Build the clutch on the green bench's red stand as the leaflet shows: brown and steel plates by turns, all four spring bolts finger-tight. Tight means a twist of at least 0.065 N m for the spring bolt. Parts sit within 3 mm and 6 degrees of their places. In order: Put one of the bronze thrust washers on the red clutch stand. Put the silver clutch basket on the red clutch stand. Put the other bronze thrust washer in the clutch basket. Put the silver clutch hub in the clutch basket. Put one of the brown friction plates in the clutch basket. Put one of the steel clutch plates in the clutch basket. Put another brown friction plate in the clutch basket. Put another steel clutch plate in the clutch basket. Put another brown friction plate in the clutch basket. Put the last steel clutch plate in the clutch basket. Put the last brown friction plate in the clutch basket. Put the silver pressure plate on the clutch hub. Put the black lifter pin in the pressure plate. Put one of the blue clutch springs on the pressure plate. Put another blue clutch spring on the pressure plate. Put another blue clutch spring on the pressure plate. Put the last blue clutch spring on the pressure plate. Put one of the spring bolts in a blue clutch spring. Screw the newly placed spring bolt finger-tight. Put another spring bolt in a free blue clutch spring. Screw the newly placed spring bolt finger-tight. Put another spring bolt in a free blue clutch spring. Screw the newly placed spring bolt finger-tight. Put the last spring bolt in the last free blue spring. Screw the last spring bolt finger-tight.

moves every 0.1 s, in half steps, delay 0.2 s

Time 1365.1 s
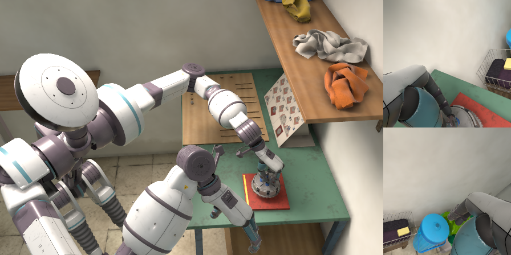C544 R520721378501600500575499434119t521486652i530630654m506630655e425723328 L570804483501600499411501545000t526456653i524428655m509444578e489748596

hold
L500498500t501502500
L500496500t500503500i500498500m500500502
L497492501t498503500m500501506
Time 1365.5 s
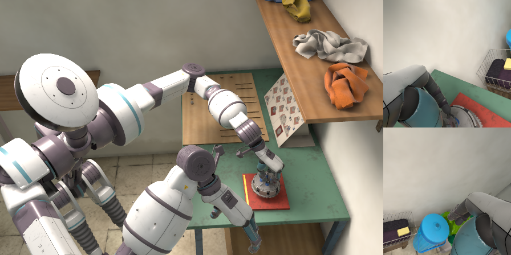C544 R520721378501600500575499434119t521486652i530630654m506630655e425723328 L570804483501600499411501545004t526458653i524424655m509444578e489748596

L500486500t496503500i500498500m500504507
L500482500t496503500i499498500m500500506
L500480500m500500503
Li500499500m500500503
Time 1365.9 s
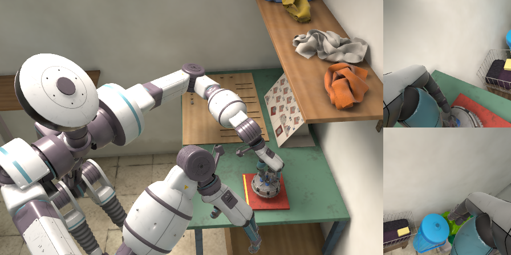C544 R520721378501600500575499434119t521486652i530630654m506630655e425723328 L570802483501600498411501545007t524462653i524422655m509447585e488748597

L500496500m500500503
hold
Lm500500503
Lm500500503
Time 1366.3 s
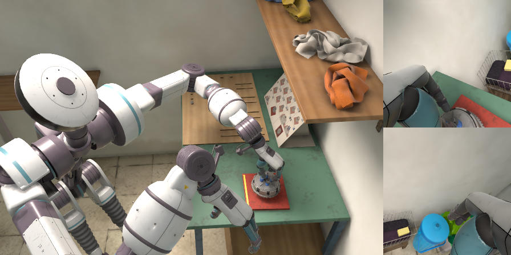C544 R520721378501600500575499434119t521486652i530630654m506630655e425723328 L569800483501600499411501545009t522463653i523421655m509446588e488748597

hold
Lm499499502
hold
L500502500499498502500t499500500i500501500
L500508500499490502500
L502514501502484501500t500493498i501507498m500500498
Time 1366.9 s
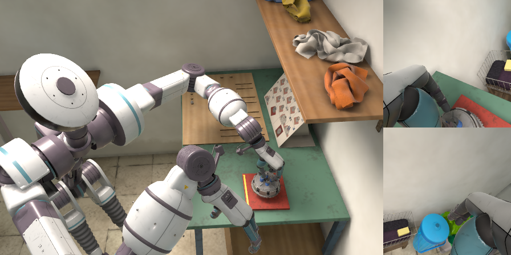C544 R520721378501600500575499434119t521486652i530630654m506630655e425723328 L569800483501600499411501545010t522463653i524421655m508445592e488748597

L500518500502486501500t500498500i500501500m500500501
L501514498t500497499i500504499m501500500
L500512500t501493498i501508498m501500497
L500508500t500502501i500498501m500500501
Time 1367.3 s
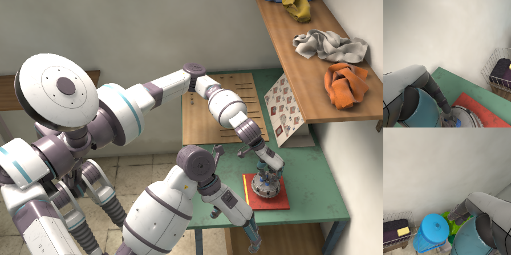C544 R520721378501600500575499434119t521486652i530630654m506630655e425723328 L570802483499600499407500537004t522460652i524425654m508445592e490747596

Lt500502501i500498501m500500501
Lt500498500i500501500m500500499
Lt499502501i499498501m500500501
Lt500499501i500501501
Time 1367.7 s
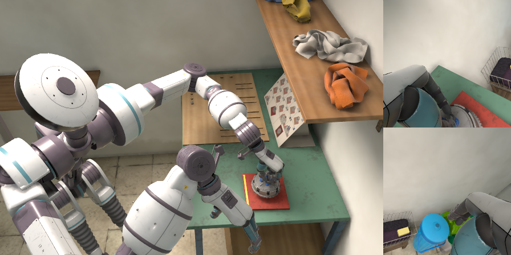C544 R520721378501600500575499434119t521486652i530630654m506630655e425723328 L570804483499600499407500537004t522460652i524425654m509445592e490747596

Lt499498501i500502501
Lt500496500i501505500
Lt500495500i501506500
Lt500499500i500502500
Lt501494498i501506497m500500498
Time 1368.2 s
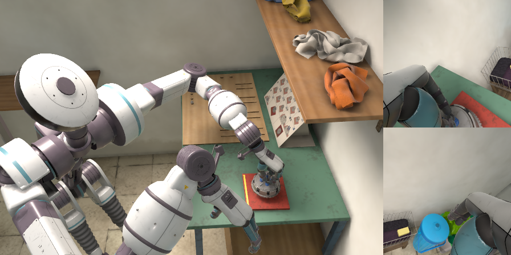C544 R520721378501600500575499434119t521486652i530630654m506630655e425723328 L570804483499600499407500537001t521457653i524427655m509446593e490747596

Lt501492498i501508497m500500497
Li501508498m500500497
Lt500492498i501509498m500500497
Lt500491498
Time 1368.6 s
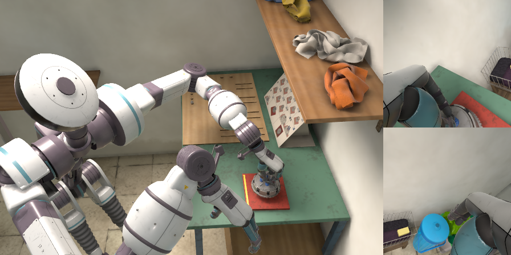C544 R520721378501600500575499434119t521486652i530630654m506630655e425723328 L570804483499600499407500537000t522456653i524429655m509445591e490747596

Lt501490497i502510497m500500498
Lt501489497i502511497m500500498
Lt501488496i502512496
hold
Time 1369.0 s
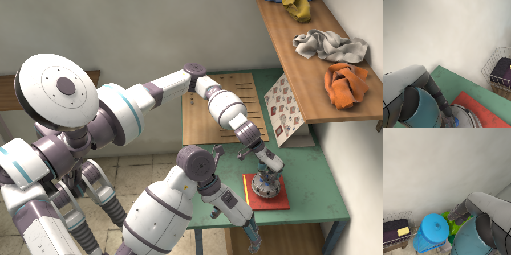C544 R520721378501600500575499434119t521486652i530630654m506630655e425723328 L570804483499600499407500537000t521456653i524430655m509445588e490747596

Lt501486496i502514495m500500499
hold
Lt502484495i503515495m500500498
Li503516494
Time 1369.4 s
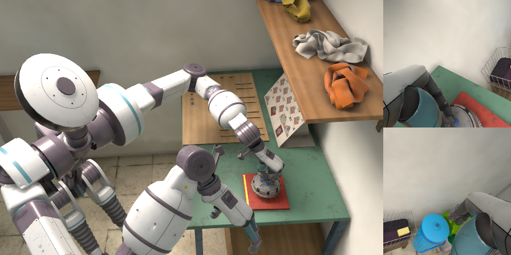C544 R520721378501600500575499434119t521486652i530630654m506630655e425723328 L570804483499600499407500537000t521456653i524430655m509445587e490747596

Lt502483494i503517494m500500498
Lt502482494i503518493
Lt502481494i503519493m500500499
Lt502480493i503520492m500500499
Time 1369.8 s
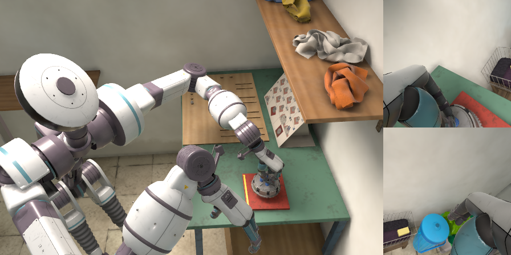C544 R520721378501600500575499434119t521486652i530630654m506630655e425723328 L570804483499600499407500537000t521455653i525430655m509445585e490747596

hold
Lt503478492i503521491m500500499
hold
Lt504477491i503523490m500500499
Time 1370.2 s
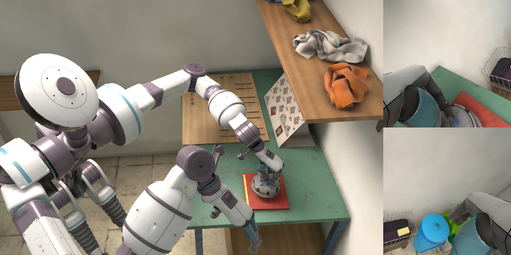C544 R520721378501600500575499434119t521486652i530630654m506630655e425723328 L570804483499600499407500536000t521455653i525431655m509445584e490747596

Lt504476491m500500499
Lt504475490i503524490m500500498
Lt505474490
L502502501500506500500t506473489i505525489
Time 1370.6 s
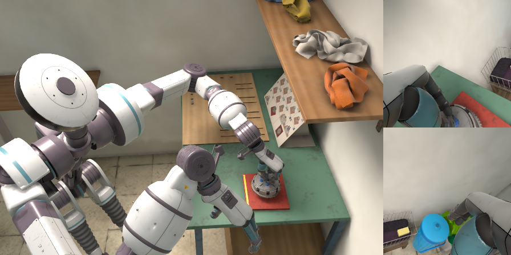C544 R520721378501600500575499434119t521486652i530630654m506630655e425723328 L569804483499600499407500537000t520455653i525431655m509445582e490747596

L502502501500516500500
L502500501500524500500t506471489i505527488m500499499
L502500501500526500500
L500502500500526500500t505470488i505529487m500499499
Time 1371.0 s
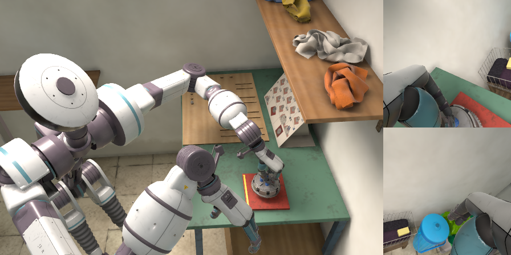C544 R520721378501600500575499434119t521486652i530630654m506630655e425723328 L570804483500600499410500543000t521455653i524431655m509445581e489748596

L500502500500526500500t505469487i505530486m500500499
L501500498500522500500e500488504
hold
hold
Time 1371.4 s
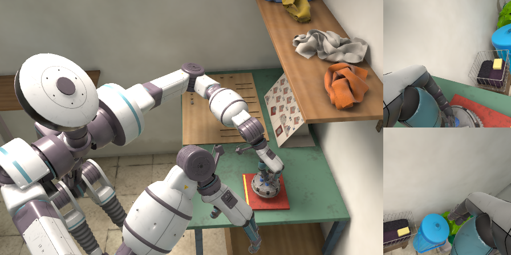C544 R520721378501600500575499434119t521486652i530630654m506630655e425723328 L570804483500600499419501559000t521454653i526431655m509444580e488748597

hold
L500502500499512502500
L500502500500524500500
L502502501500528500500
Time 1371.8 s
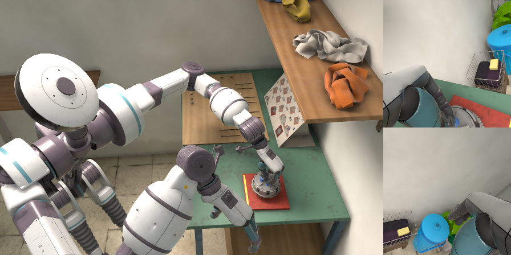C544 R520721378501600500575499434119t521486652i530630654m506630655e425724328 L570804483500600499421501561000t521454653i526431655m509444580e488747597

L501502498500530500500
L501502498499530502500
L500502500499530502500
L500502500500530500500t506468487m500500499
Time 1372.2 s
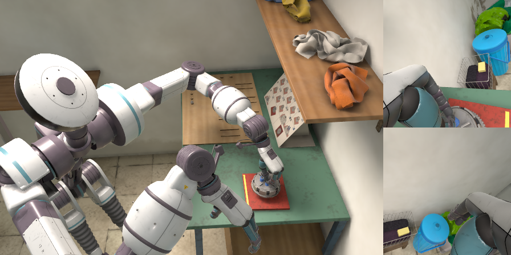C544 R520721378501600500575499434119t521486652i530630654m506630655e425724328 L570804483500600499435501576000t522455653i526431655m509444580e488746598

L501502498500530500500
L501502498499528502500
L501500498499528502500
L498500499500530500500
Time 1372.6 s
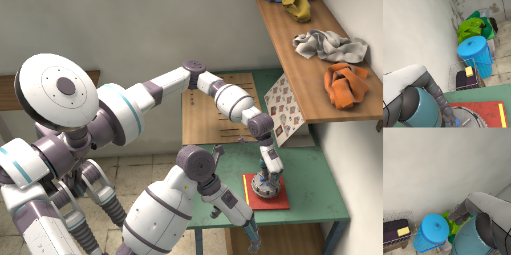C544 R520721378501600500575499434119t521486652i530630654m506630655e425724328 L570804483500600499452501588000t523455653i525431655m509444579e490744597

L498502499500528500500
L499502497500518500500
hold
hold
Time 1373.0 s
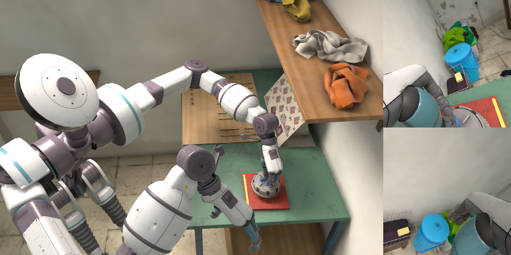C544 R520721378501600500575499434119t521486652i530630654m506630655e425723328 L570804483500600499470502595000t524455653i525431655m509444579e493741595

L500500500
L500500500501502503500
L498502499502510501500e512482495
L499502497500518500500
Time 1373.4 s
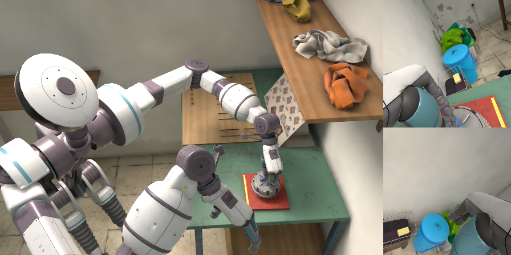C544 R520721378501600500575499434119t521486652i530630654m506630655e425723328 L570804483500600499471501596000t523455653i525431655m509444579e493741595

L501500498500514500500
L500500500t503468486
hold
hold
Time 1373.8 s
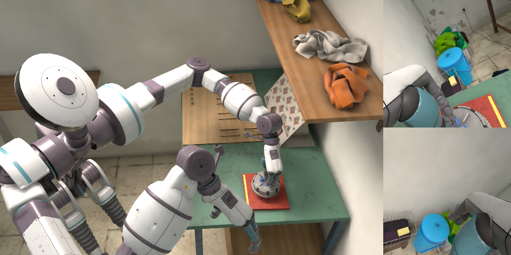C544 R520721378501600500575499434119t521486652i530630654m506630655e425723328 L570804483500600499479501598000t524455653i525431655m509444579e495738594

L498502499500510500500
L499500497500518500500
L501500498500516500500
hold
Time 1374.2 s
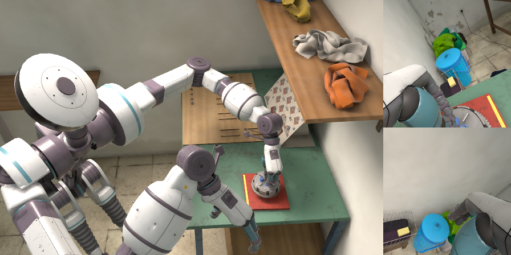C544 R520721378501600500575499434119t521486652i530630654m506630655e425723328 L570804483500600499483501599000t524455653i525431655m509444579e495738594

hold
hold
hold
Lt501484494i502516494
Lt501500500i500501500
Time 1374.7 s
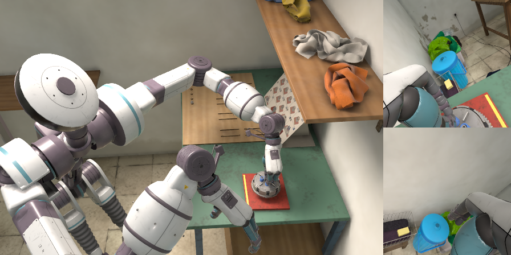C544 R520721378501600500575499434119t521486652i530630654m506630655e425723328 L570804483500600499488501599000t523455653i525431655m509444579e497737593

Lt500501500i500499500
hold
Lt500499500i500499500
Lt500500499i500499500
Lt500503499i499495499m500500501
Lt499504499i499494499m500501506
Lm500502509
Lt499501500i499498500m500501508
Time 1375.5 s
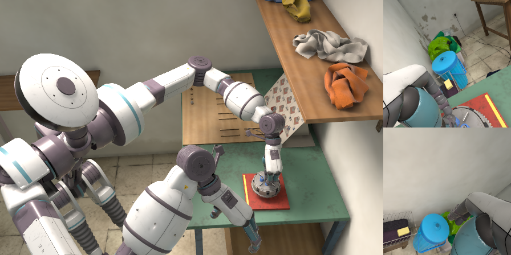C544 R520721378501600500575499434119t521486652i530630654m506630655e425723328 L570804482500600499488501599002t523458653i525428655m509444579e497736593

Lm500500503
L500498500m500500503
L500494500t499501500i499499500m500500503
L500488500m500501504
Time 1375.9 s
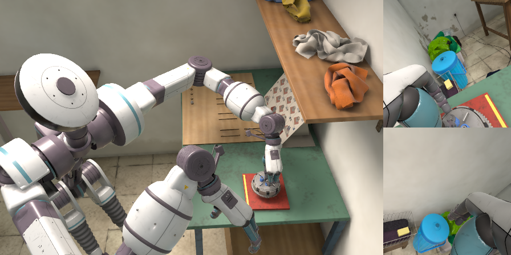C544 R520721378501600500575499434119t521486652i530630654m506630655e425723328 L570804482500600499488501599006t522461653i524423655m509446588e497736593

L500484500t500502500i500498500m500500503
L500480500t500502500m500499502
L500484500
hold
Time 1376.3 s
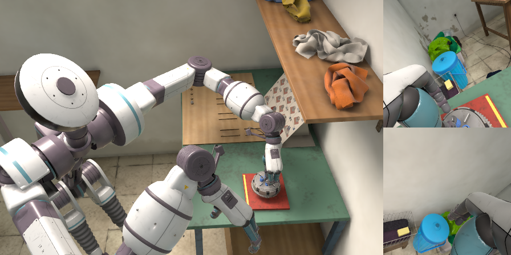C544 R520721378501600500575499434119t521486652i530630654m506630655e425723328 L570802482500600499488501599007t521462653i523422655m509447591e496737594

L500498500
hold
hold
hold
L495500509
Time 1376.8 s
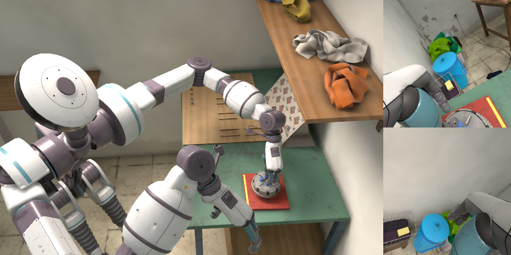C544 R520721378501600500575499434119t521486652i530630654m506630655e425723328 L570800482500600499488501599010t521464653i524421655m509446592e496737594

L489500521
L480500542500498500500
L471498559500494500500
L462500577502488501500e416572535
L457500590502484501500e402570537
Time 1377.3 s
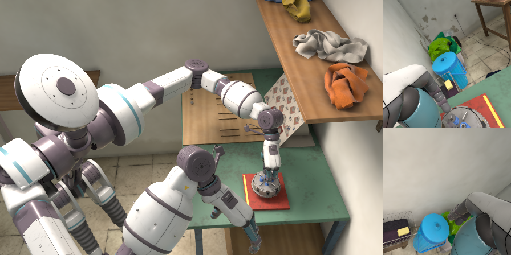C544 R520721378501600500575499434119t521486652i530630654m506630655e425723328 L568799486500600499487501599010t521464653i524421655m509446592e491743596

L452502599501480503500e391566535
L451502601501478503500e387562531
L451508603502474501500e387550526
L451510601502474501500
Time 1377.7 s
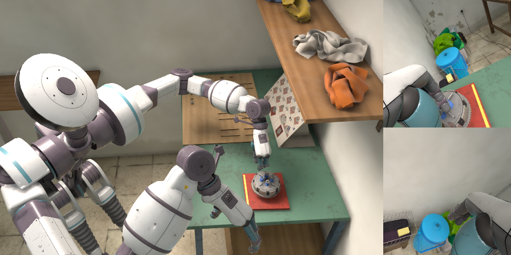C544 R520721378501600500575499434119t521486652i530630654m506630655e425723328 L560799504500600498477502597010t521464653i524421655m509446592e472759603

L450512600502472501500
L450514600502472501500
L449516602504470502500
L451514601504470502500
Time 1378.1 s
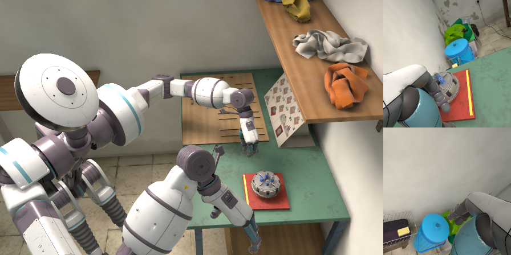C544 R520721378501600500575499434119t521486652i530630654m506630655e425724328 L550801524501600498460502591010t521464653i524421655m509446592e448769607

L452514599502468501500
L451514598502468501500
L450516600502468501500
L451514601502468501500
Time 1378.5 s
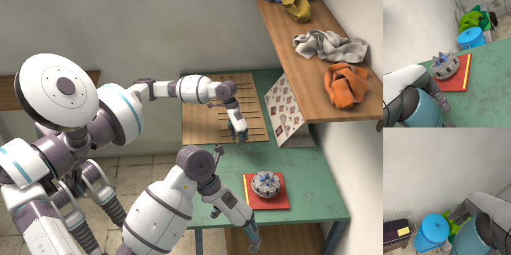C544 R520721378501600500575499434119t521486652i530630654m506630655e425724328 L540804545500600499441501581010t521464653i524421655m509446592e425774608

L451514601502468501500
L452514599502468501500
L452514599502468501500
L451516601502466501500
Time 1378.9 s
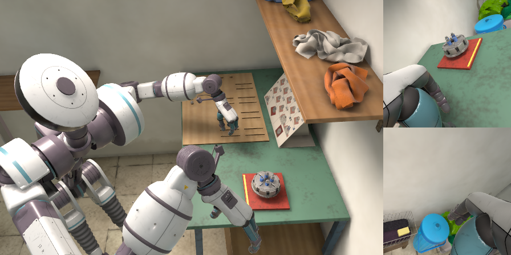C544 R520721378501600500575499434119t521486652i530630654m506630655e425724328 L530807566500600499424501565010t521464653i524421655m509446592e404776605

L450514600502468501500
L451514598502468501500
L452514599503470499500
L452516599503470499500
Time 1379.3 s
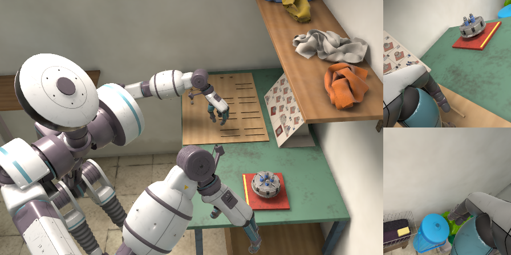C544 R520721378501600500575499434119t521486652i530630654m506630655e425724328 L520810586500600499411500546010t521464653i524421655m509446592e388777601

L451514598500472500500
L451514598500472500500
L451514601502474501500
L452514599502474501500
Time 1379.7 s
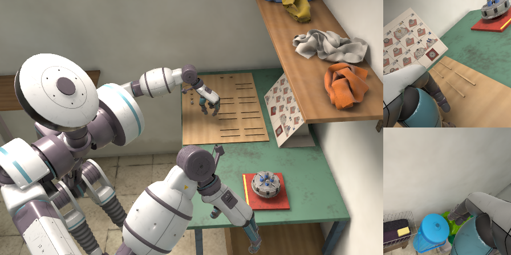C544 R520721378501600500575499434119t521486652i530630654m506630655e425724328 L510813606500600499403500526010t521464653i524421655m509446592e376776597

L452514599502476501500
L452514597503478499500
L455512589503482499500
L460512581502486501500
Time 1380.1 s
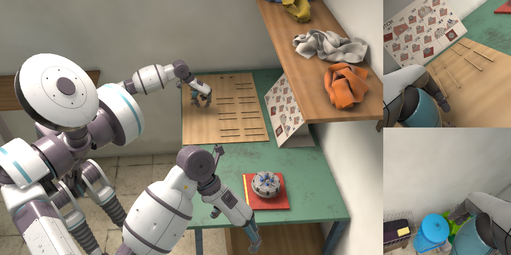C544 R520721378501600500575499434119t521486652i530630654m506630655e425724328 L500816627500600499400500508010t521464653i524421655m509446592e370775594

L467510571
L472508562e504500502
L477508549e504500502
L482506538
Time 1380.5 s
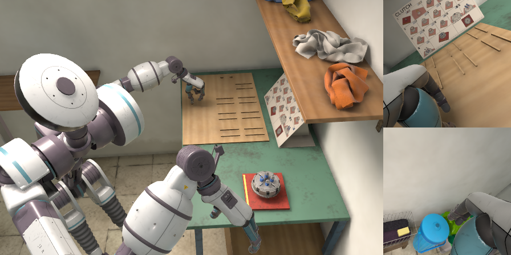C544 R520721378501600500575499434119t521486652i530630654m506630655e425724328 L492818644500600499400500498010t521464653i524421655m509446592e368774594

L486504527
L491502518
L495500509
hold
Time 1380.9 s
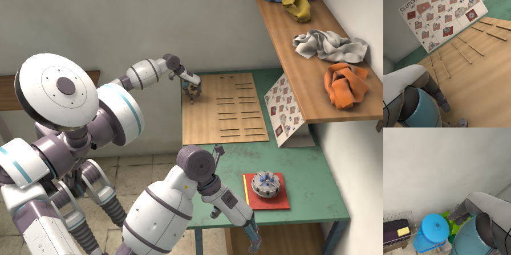C544 R520721378501600500575499434119t521486652i530630654m506630655e425723328 L488820653500600500400500498010t521464653i524421655m509446592e368773594

L500500500
hold
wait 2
L499504493
L498510483501502498500
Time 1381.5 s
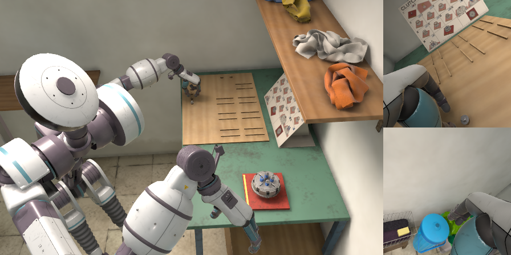C544 R520721378501600500575499434119t521486652i530630654m506630655e425723328 L488820654500600500400500498010t521464653i524421655m509446592e368773594

L498516478499502497500
L497518480
L498520486498502499500
L498520490
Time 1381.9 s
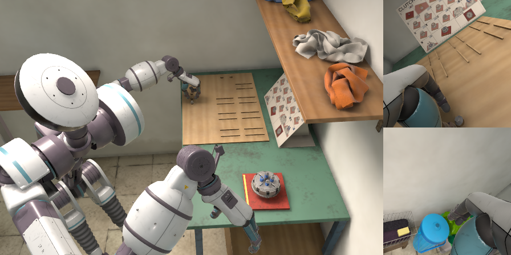C544 R520721378501600500575499434119t521486652i530630654m506630655e425723328 L487822651501600500400501499010t521464653i524421655m509446592e367775593

L498518495
L499514497
L500510500
L500506500
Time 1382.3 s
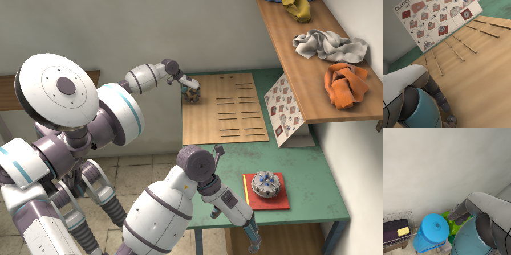C544 R520721378501600500575499434119t521486652i530630654m506630655e425723328 L487826649501600499400501500010t521464653i524421655m509446592e366777591

hold
hold
Lt500497500i500502500
Lt500495500i500504500
hold
